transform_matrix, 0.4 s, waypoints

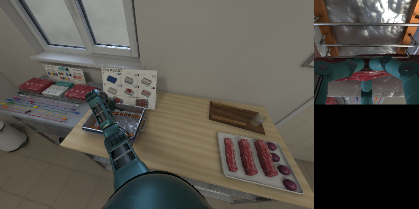R 587 338 81, 6 32 -95, -76 63 16, 18, tips 0 -13 150, 12 7 149, -22 13 153. Base. Head 0 47. Camera 110 1 699, 68 0 -73, 0 -100 0
matrix: -0.647 -0.760 0.059 0.587 -0.710 0.629 0.315 0.338 -0.277 0.162 -0.947 0.081; gripper: 0.018; thumb: 0.000 -0.013 0.150; index: 0.012 0.007 0.149; middle: -0.022 0.013 0.153
base: 0.000 0.000 0.000
head: -0.001 0.821

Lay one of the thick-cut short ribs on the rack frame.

matrix: -0.657 -0.753 0.032 0.588 -0.736 0.650 0.190 0.346 -0.164 0.101 -0.981 0.068; gripper: 0.004; thumb: 0.000 -0.005 0.146; index: -0.001 0.000 0.142; middle: 0.000 0.000 0.141
